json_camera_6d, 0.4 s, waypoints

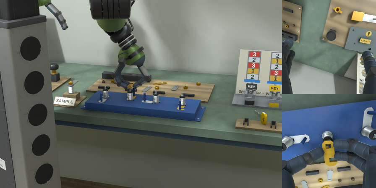R -35 -20 1448, -4 93 37, -95 -15 27, 14, tips 0 -16 128, 12 15 130, -12 15 130. L -363 -252 1630, 16 93 33, -98 11 15, 126, tips 0 75 145, 12 -74 147, -12 -74 147. Base. Camera 552, -1 -94 -35
{"right": {"position": [-0.035, -0.020, 1.448], "rotation": [-0.307, 0.343, -0.888, -0.951, -0.146, 0.272], "gripper": 0.014, "thumb": [0.000, -0.016, 0.128], "index": [0.012, 0.015, 0.130], "middle": [-0.012, 0.015, 0.130]}, "left": {"position": [-0.363, -0.252, 1.630], "rotation": [-0.104, 0.353, -0.930, -0.982, 0.113, 0.153], "gripper": 0.126, "thumb": [0.000, 0.075, 0.145], "index": [0.012, -0.074, 0.147], "middle": [-0.012, -0.074, 0.147]}, "base": [0.000, 0.000, 0.000]}

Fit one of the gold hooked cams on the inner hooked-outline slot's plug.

{"right": {"position": [-0.035, -0.008, 1.453], "rotation": [-0.309, 0.342, -0.888, -0.950, -0.150, 0.273], "gripper": 0.000, "thumb": [0.000, -0.011, 0.126], "index": [0.012, 0.010, 0.128], "middle": [-0.012, 0.011, 0.128]}, "left": {"position": [-0.363, -0.252, 1.630], "rotation": [-0.104, 0.353, -0.930, -0.982, 0.113, 0.152], "gripper": 0.126, "thumb": [0.000, 0.075, 0.145], "index": [0.012, -0.074, 0.147], "middle": [-0.012, -0.074, 0.147]}, "base": [0.000, 0.000, 0.000]}
